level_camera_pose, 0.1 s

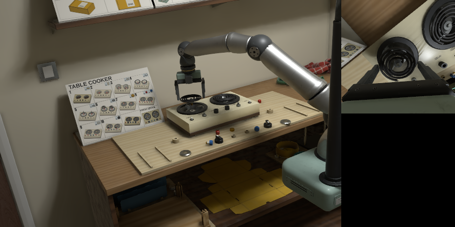R 35 543 1589, 0 100 1, 100 0 -8, 108. Base. Camera 690, -4 36 93, 99 11 0
R509636647500600501600500492108 B500500500

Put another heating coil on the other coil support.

R509640647500600501600500492098
